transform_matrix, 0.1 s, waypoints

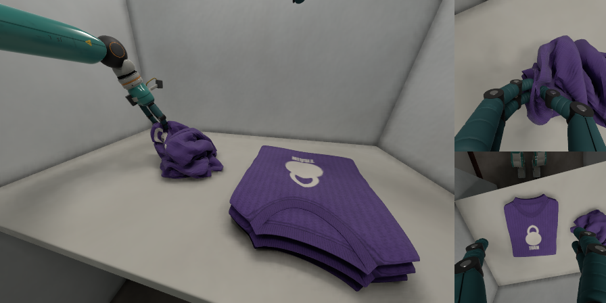R 440 -12 370, 1 1 -100, 0 100 1, 126, tips 0 -75 146, 12 74 147, -12 74 147. L 584 481 124, 40 -14 -90, -35 -94 -1, 4, tips 0 19 145, 12 -2 145, -12 -3 146. Base. Head 25 25. Camera 192 39 269, 82 38 -42, 42 -91 0
right matrix: -1.000 0.001 0.007 0.440 0.001 1.000 0.005 -0.012 -0.007 0.005 -1.000 0.370; gripper: 0.126; thumb: 0.000 -0.075 0.146; index: 0.012 0.074 0.147; middle: -0.012 0.074 0.147
left matrix: 0.847 -0.347 0.404 0.584 -0.318 -0.938 -0.139 0.481 0.427 -0.011 -0.904 0.124; gripper: 0.004; thumb: 0.000 0.019 0.145; index: 0.012 -0.002 0.145; middle: -0.012 -0.003 0.146
base: 0.000 0.000 0.000
head: 0.435 0.436

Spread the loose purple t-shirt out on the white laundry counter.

right matrix: -1.000 0.002 0.000 0.440 0.002 1.000 0.001 -0.012 0.000 0.001 -1.000 0.371
left matrix: 0.825 -0.296 0.481 0.577 -0.259 -0.955 -0.143 0.477 0.502 -0.006 -0.865 0.157; gripper: 0.001; thumb: 0.000 -0.012 0.128; index: 0.012 0.020 0.132; middle: -0.012 0.020 0.132
head: 0.434 0.430
